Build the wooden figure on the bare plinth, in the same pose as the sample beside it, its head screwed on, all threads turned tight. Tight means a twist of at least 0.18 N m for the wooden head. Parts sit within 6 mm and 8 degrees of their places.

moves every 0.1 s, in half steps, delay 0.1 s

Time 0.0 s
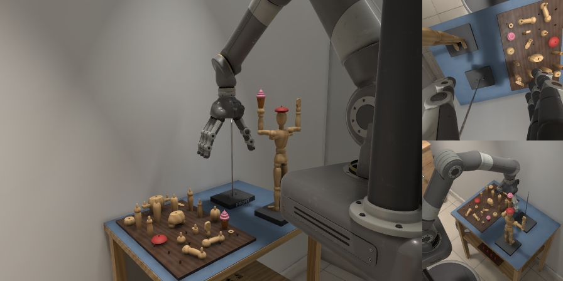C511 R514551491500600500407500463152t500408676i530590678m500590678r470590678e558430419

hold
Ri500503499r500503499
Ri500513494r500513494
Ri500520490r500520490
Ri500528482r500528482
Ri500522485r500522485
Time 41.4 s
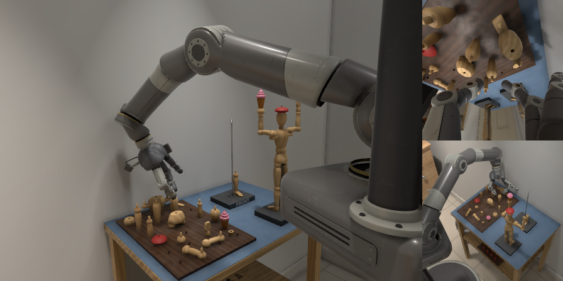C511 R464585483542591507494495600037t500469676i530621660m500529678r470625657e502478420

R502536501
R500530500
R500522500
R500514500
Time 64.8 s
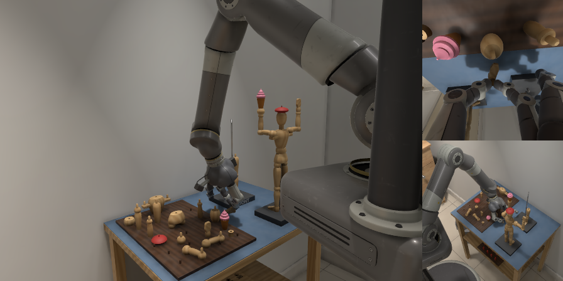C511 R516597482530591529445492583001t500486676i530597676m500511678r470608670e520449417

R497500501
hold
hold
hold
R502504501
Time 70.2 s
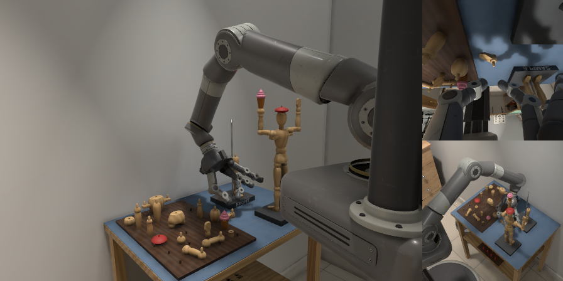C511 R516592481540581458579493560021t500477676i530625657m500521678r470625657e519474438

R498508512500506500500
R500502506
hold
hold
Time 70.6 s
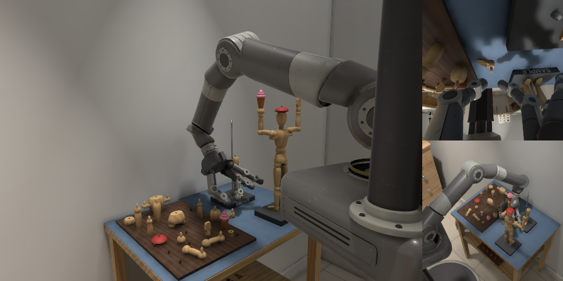C511 R516594484538581456582493557021t500477676i530625657m500521678r470625657e520479441

hold
R500508500
R500516500
R500524500
R500526500
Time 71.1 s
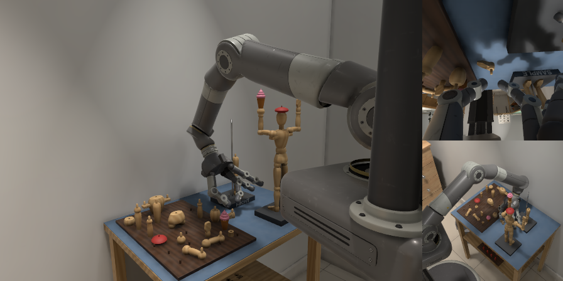C511 R516596484538581456582493557021t500477676i530625657m500521678r470625657e519480441

R500524500
R500522500
R500516500
R500510500
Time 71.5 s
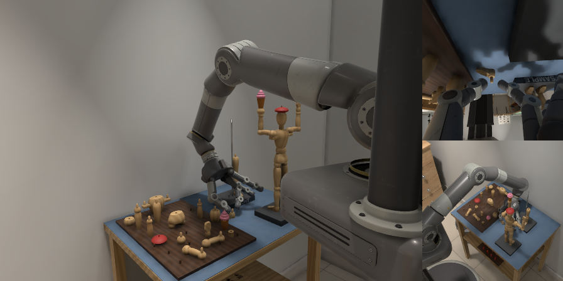C511 R516601484538581456582493557021t500477676i530625657m500521678r470625657e519484443

R500506500
R500504500
hold
hold
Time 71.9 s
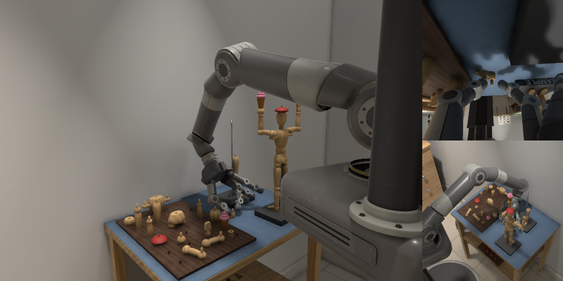C511 R515603484538581456582493557021t500477676i530625657m500521678r470625657e519485443

Rt500505500m500495500
Rm500494500
Rt500505500
Rt500505500m500494500
Rt500505500m500494500
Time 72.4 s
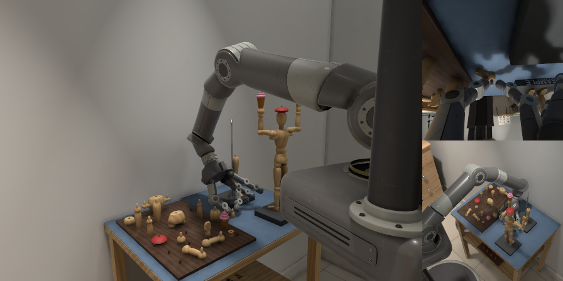C511 R515602484538581456582493557011t500482676i530625657m500516678r470625657e519485443

Rt500505500m500494500
Rt500505500m500494500
Rt500501500m500497499
Rt500504498i500498502m500492496r500499501
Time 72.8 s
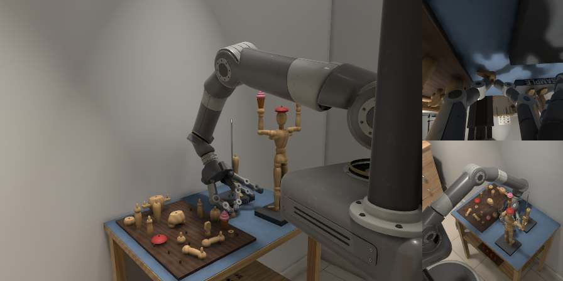C511 R515602484538581456582493557003t500485677i530625657m500512680r470625657e519485443

Rt500508496i500493506m500487493r500495504
Rt500510495m500484492r500491508
Ri500492506
Ri500492506r500492506
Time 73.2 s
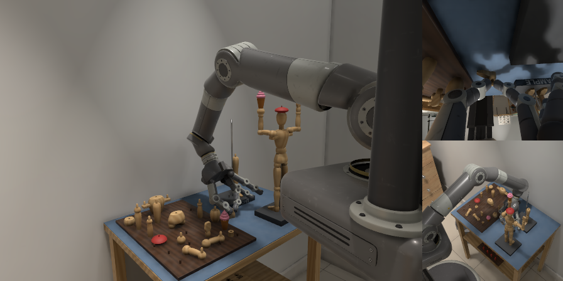C511 R515602484538581456582493557001t500486676i530619662m500511678r470619662e519485443

Ri500492506r500492506
Ri500492505r500492506
R500498500i500492505r500492505
R500482500i500492505r500496503
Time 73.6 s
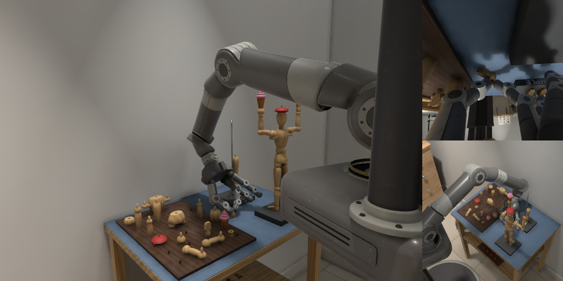C511 R515602484538581456582493557001t500486676i530609669m500511678r470610669e519485443

R501464496500496500500t500508497i500492505m500487495
R500442483500484500500t500505498i500492505m500491497r500498501
R499428468500474500500t500504499i500495502m500493498r500502499
R497428456500468500500i500499500m500492497r500503498
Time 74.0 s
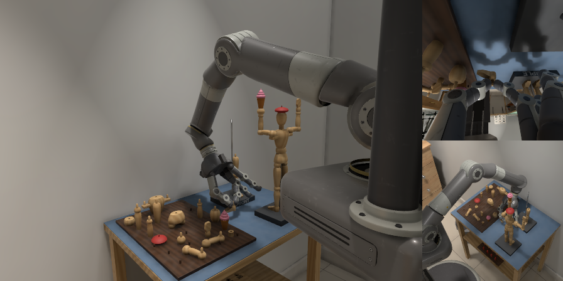C511 R516593482541582459577493564002t500486676i530600674m500511678r470605672e518478440

R495436449500464500500t500506498i500499500m500490496
R491444448498462499500t500507497i500498501m500489495r500504497
R487448448498460499500t500508497i500496502m500487495r500501499
R481454454499462497500t500509496m500486494
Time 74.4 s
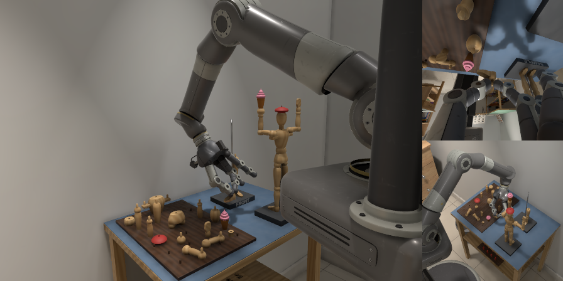C511 R515580471550582472557493582002t500486676i530598675m500511678r470608670e517461426

R472458466499462497500t500510496m500485493r500501499
R460468487498462499500
R452480508498464499500t500507497i500498501m500489495
R454494526499464497500t500504498i500500499m500493497r500505496
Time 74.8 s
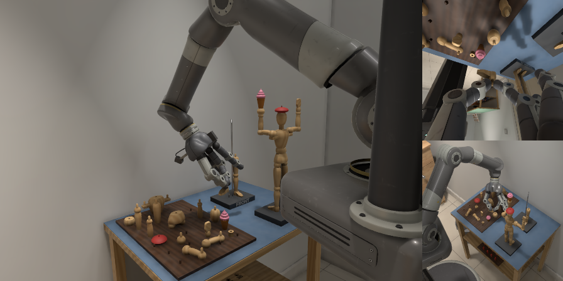C511 R507571466556582487531494595001t500486676i530596676m500511678r470603674e516452415

R463506537499462497500i500503498r500507495
R475512546500462500500t500505498i500505498m500492497r500508495
R486518548500462500500t500506498i500503499m500490496
R499522549500462500500t500507497i500499501m500489495r500505496
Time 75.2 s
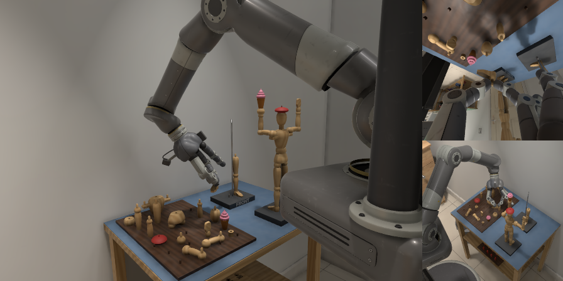C511 R500573475558581503503494600002t500485676i530599674m500511678r470605672e512456414

R508526548500462500500t500508497m500488495r500502499
R517526547500462500500t500509496i500497501m500486494
R526526546500462500500t500510496i500497501m500485493r500495503
R530528545501462503500r500497502
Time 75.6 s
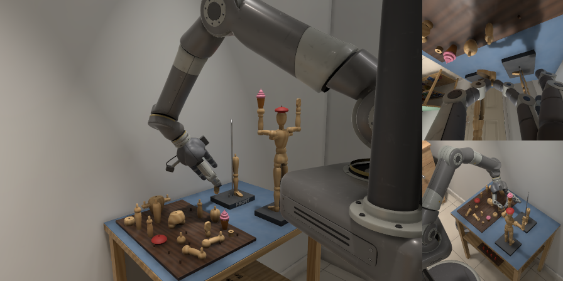C511 R502578486556581519474495596001t500486676i530596676m500511678r470609669e512458416

R532528546501462503500
R533528548500462500500r500498501
R534530553500464500500r500499501
R531528556502466501500
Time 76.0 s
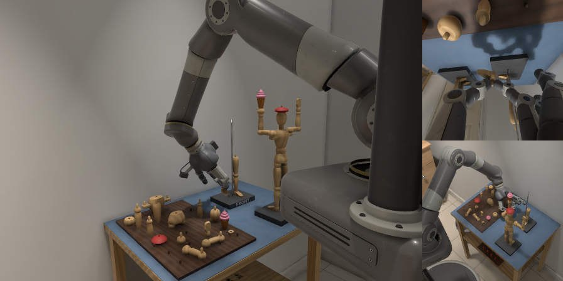C511 R509585497548581534448496585001t500486676i530595676m500511678r470605672e514456418

R526526556502468501500
R520522554500472500500r500502499
R515520552500478500500
R509514544502484501500
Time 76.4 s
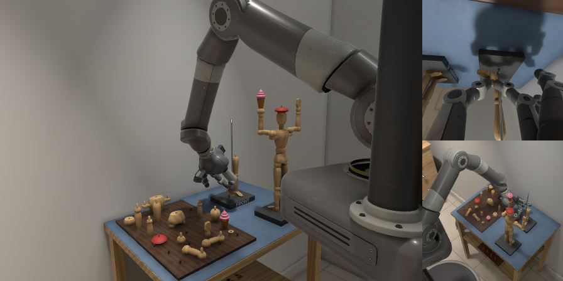C511 R514590510540581544430496571001t500486676i530595676m500511678r470606671e516458423

R503508531502488501500
R499504519t500508497m500487495
R499502508t500505498m500492497
R499500502500498500500i500502499m500493498r500503498
